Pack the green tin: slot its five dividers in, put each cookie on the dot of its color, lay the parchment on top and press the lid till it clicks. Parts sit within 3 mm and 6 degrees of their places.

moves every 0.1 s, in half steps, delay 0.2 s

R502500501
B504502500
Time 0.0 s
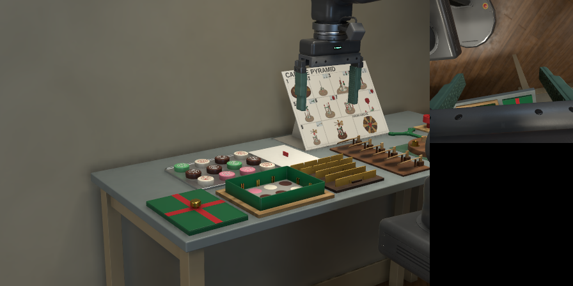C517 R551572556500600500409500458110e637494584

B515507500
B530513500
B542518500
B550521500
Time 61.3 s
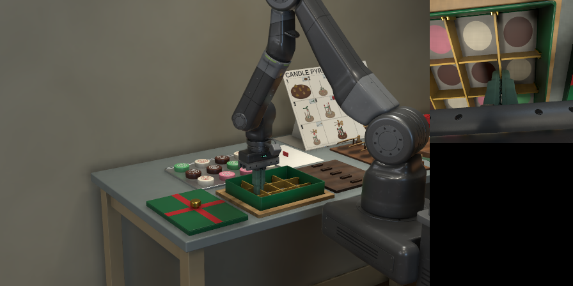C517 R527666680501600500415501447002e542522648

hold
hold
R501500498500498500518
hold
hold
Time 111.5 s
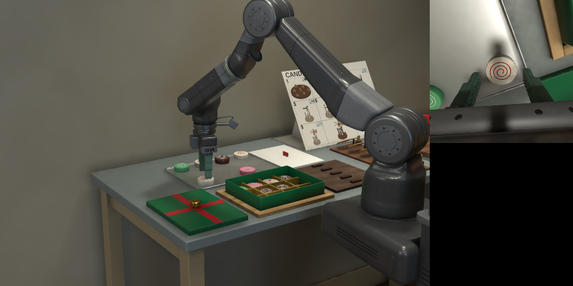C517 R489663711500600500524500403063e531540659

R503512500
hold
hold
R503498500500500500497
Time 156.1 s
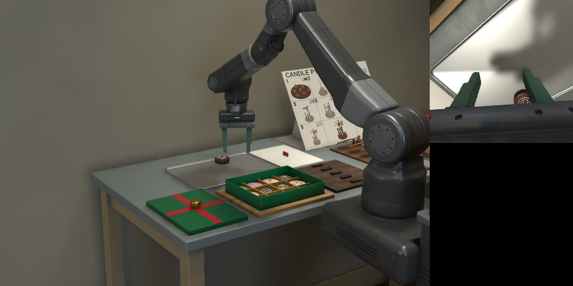C517 R512652743501600500400501505062e545543676

R467512583502520501500
R479520555502514501500
R489524527502508501500
R497524507
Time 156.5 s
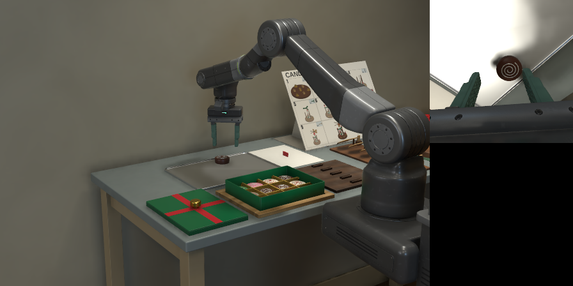C517 R504655762500600500402501521062e541561686

R500520500
R501512498
hold
hold
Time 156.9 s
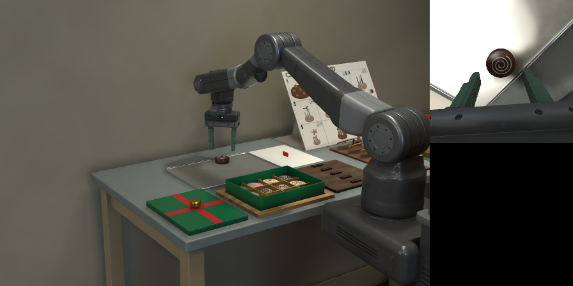C517 R503659764500600500403500523062e540565687

hold
R503506500
R503514500
R501522498
R501524498
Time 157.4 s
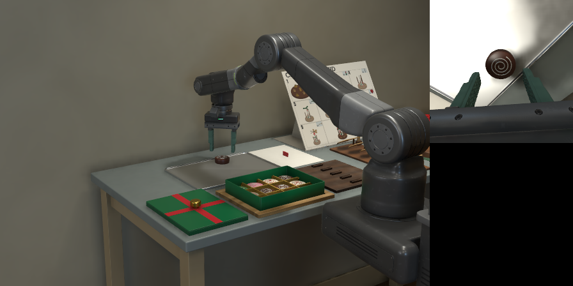C517 R503661764500600500403500523062e540566687

R502520497
R501512498
R501504498
hold
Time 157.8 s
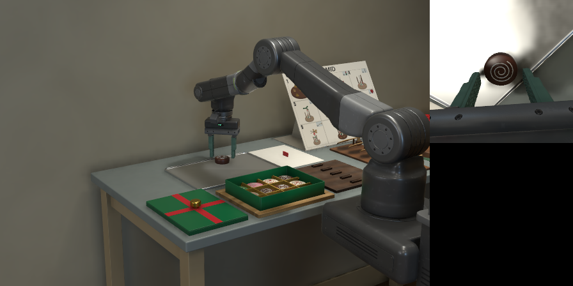C517 R503666764500600500403500523062e540568688

R501496498500500500497
hold
hold
R503498500500500500497
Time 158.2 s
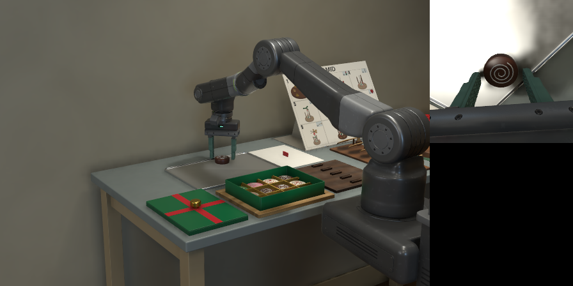C517 R503666764500600500403500523062e540569688

hold
R501498498500500500497
hold
R501498498500500500497
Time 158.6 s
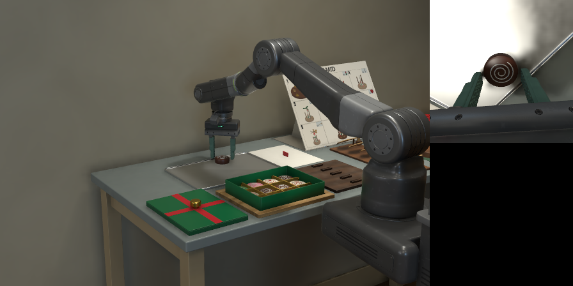C517 R503666764500600500403500523054e540569688

hold
R501498498500500500497
hold
hold
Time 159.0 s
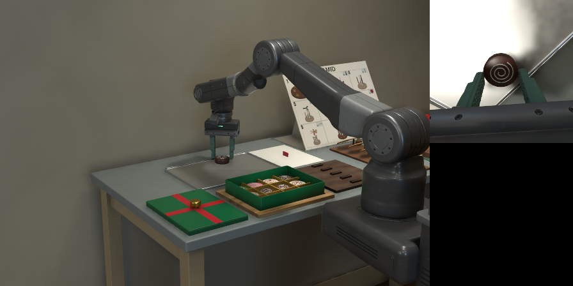C517 R503666764500600500403500523050e540569688

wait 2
R504468498
R502438497
R505432491
R507448478
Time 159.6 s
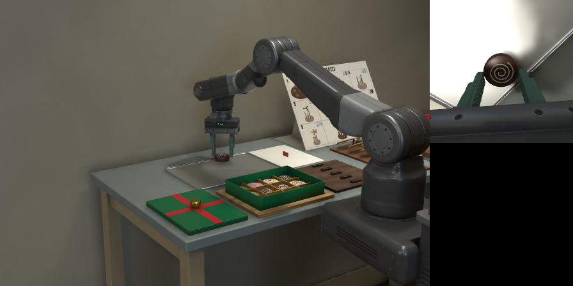C517 R503660764500600500403500523049e540565687

R516462448
R522472418
R527484402
R529494400
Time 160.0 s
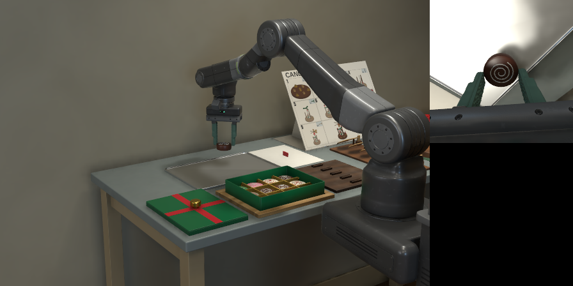C517 R506652754500600500403500523049e543550680

R527498402
R527498402
R529498400
R529498400
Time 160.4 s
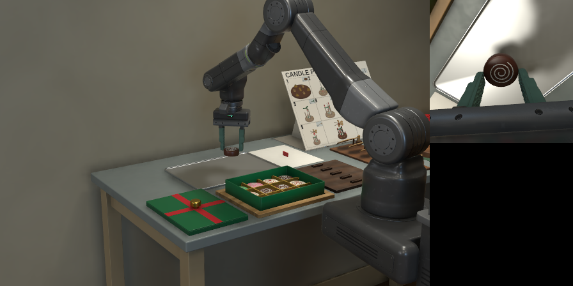C517 R512651733500600500403500523049e546534669

R529498400
R529498400
R529498400
R529498400
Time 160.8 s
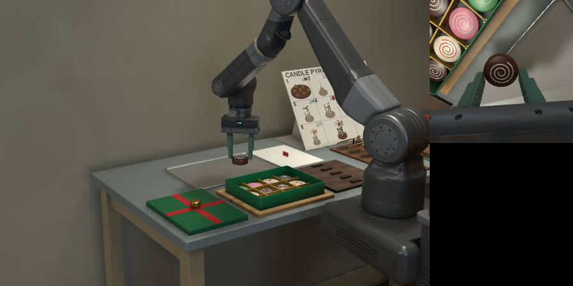C517 R518651711500600500403500523049e548523658

R529498400
R529498400
R527500402
R527500402
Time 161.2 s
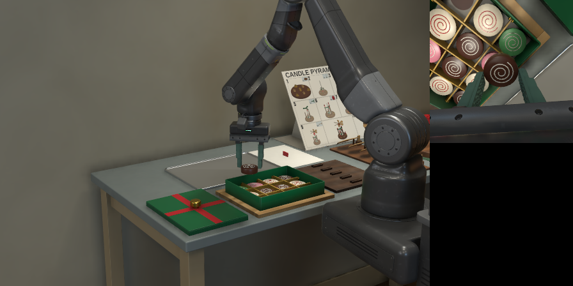C517 R523651690500600500403500522049e551515646

R527502409
R522506421
R515514446
R509518469
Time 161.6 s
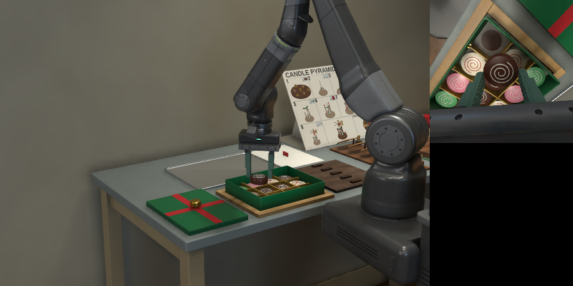C517 R529652670500600500403500523049e552510636

R504524488
R502526497
R503518500
hold
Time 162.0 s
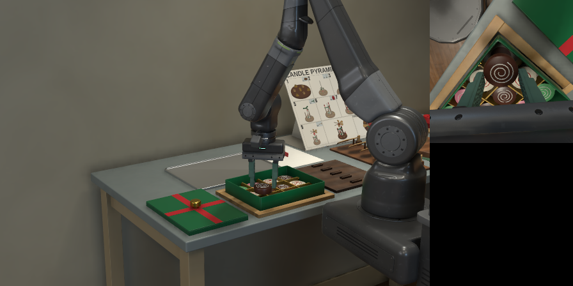C517 R529657666501600500403501522049e548513636

hold
hold
R500506497
R501512496
R501518496
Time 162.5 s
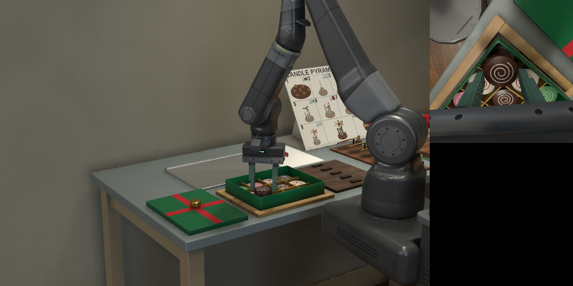C517 R530658666500600500403500523049e547514637

R501520498
R500518500
R503512500502500501504
hold
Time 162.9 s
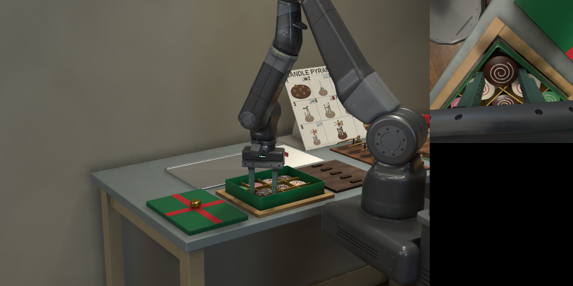C517 R529662666500600500403501522049e543516639

R503500500
hold
hold
hold
